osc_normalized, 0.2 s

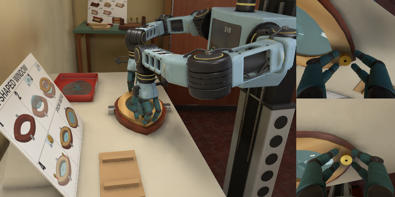R 373 -252 56, 0 0 -100, -37 -93 0, 30, tips 19 -24 131, 19 22 131, -19 23 131, -19 -23 131. L 397 34 56, 0 0 -100, -38 93 0, 33, tips 19 26 131, 19 -23 131, -19 -25 131, -19 22 131. Base. Camera 602 844 493, -23 -89 -40, -97 24 3

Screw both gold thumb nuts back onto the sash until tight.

[-0.003, -0.003, 0.002, 0.000, 0.000, 0.000, 0.41, -0.002, 0.010, -0.001, 0.000, 0.000, 0.000, 0.000, 0.000, 0.000, 0.000, 0.050, 0.001, 0.000, -0.002, 0.003, 0.000, 0.000, 0.000, 0.40, -0.004, -0.014, -0.001, 0.000, 0.000, 0.000, 0.000, 0.030, 0.000, 0.000, 0.000, 0.000, 0.000, 0.000, 0.000]
